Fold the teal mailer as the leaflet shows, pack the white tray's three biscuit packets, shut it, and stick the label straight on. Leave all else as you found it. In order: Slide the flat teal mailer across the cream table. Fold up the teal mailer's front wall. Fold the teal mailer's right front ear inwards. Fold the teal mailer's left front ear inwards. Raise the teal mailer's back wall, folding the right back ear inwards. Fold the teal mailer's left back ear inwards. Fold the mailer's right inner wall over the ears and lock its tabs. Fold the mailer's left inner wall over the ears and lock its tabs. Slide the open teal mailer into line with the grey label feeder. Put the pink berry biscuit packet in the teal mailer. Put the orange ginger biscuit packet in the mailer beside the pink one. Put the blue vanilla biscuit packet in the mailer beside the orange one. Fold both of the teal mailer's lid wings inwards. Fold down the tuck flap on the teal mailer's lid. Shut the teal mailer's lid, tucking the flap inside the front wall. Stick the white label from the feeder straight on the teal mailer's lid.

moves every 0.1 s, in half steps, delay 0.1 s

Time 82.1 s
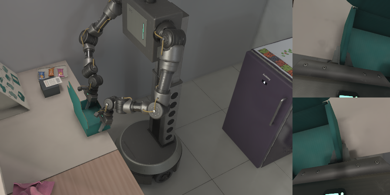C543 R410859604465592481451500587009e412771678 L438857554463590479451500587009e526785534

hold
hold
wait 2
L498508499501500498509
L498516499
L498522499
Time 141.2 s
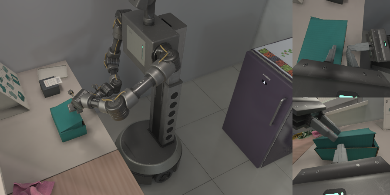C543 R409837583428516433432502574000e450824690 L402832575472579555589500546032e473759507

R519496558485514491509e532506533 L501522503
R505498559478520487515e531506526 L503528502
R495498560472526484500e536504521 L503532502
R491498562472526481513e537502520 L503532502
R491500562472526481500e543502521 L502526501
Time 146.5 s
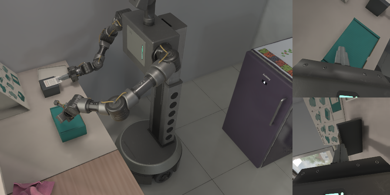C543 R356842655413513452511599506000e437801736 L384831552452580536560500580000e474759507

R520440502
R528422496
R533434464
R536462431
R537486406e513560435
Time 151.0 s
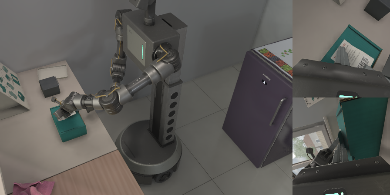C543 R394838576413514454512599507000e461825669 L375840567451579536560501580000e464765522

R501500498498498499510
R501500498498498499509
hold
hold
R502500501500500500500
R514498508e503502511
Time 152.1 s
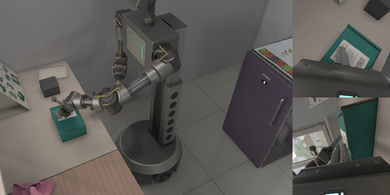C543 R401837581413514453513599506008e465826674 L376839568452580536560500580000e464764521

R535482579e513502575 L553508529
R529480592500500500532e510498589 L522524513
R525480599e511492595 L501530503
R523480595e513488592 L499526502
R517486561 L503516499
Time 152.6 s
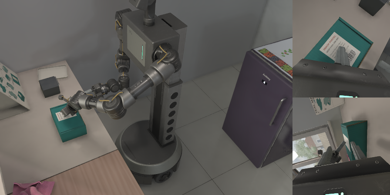C543 R409831602413515453513599507060e469826697 L384841572452580536560500580000e469767517

hold
hold
R495502497 L503514499
L506498501
L513482505
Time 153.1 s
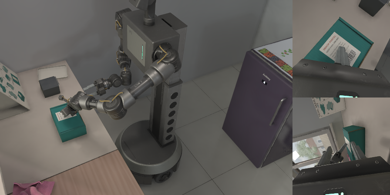C543 R411830608413514453513599506060e470825700 L384841572451579536560501580000e469768517

L535476519
L553484529e519498476
L547508523e515508486
L522522511
L503528502
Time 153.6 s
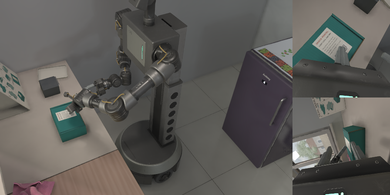C543 R411830608413514453513599506060e470825700 L393839577452580535560500580000e472768513

L498526499
L500516500
hold
hold
hold
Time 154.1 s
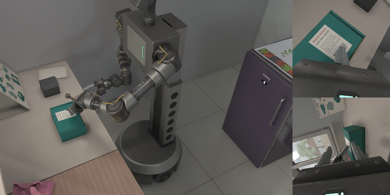C543 R411830608413514453513599506060e470825700 L392841577451579536560501580000e473770513

hold
hold
hold
R497502498
hold
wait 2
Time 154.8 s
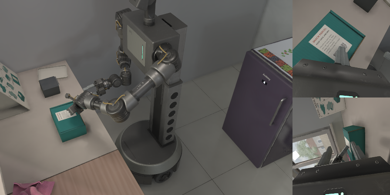C543 R411830608413514453513599506060e470825700 L392841577451579536560501580000e473770513

L503488499
L505462496499498497514
L517446471502492501500
L537454441502486504528
L550464423503482506500e571488428
L552468419505480508515e577488429
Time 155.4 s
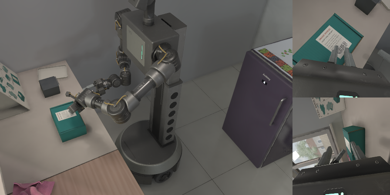C543 R410830608413514453513599506060e470825700 L397833570448579533554501584028e481766503

L551470421505480508500e581488434
L550470423503480507514e582490440
L551468421502480508500e584488445
L551468421504480509514
L551468421505480508500
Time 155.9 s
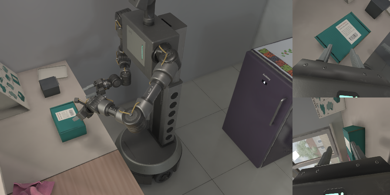C543 R410830607413514453513599506060e470825700 L410825550438574525539501592063e501763488

L548472426503480507500
L533482452502488504500
hold
hold
hold
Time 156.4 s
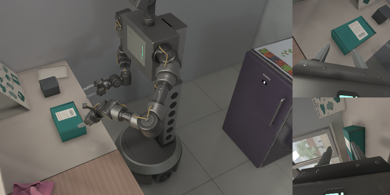C543 R411830607413514453513599506060e470825700 L418820538432571520529500596070e513761483

hold
L500500500
hold
hold
hold
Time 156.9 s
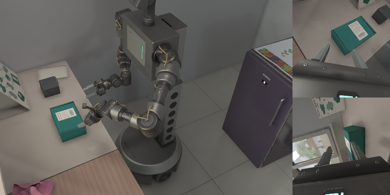C543 R411830607413514453513599506060e470825700 L418820538433571520529500596070e513761483

hold
hold
hold
hold
hold
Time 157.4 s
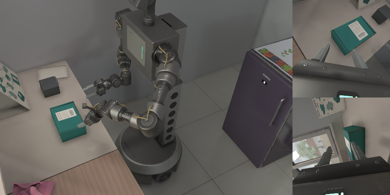C543 R411830607413514453513599506060e470825700 L418820538433571520529500596070e513761483

hold
hold
hold
hold
hold
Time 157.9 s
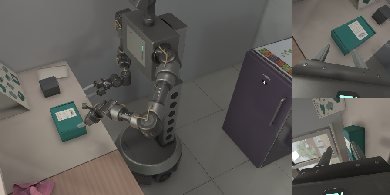C543 R411830607413514453513599506060e470825700 L418820538433571520529500596070e513761483

done
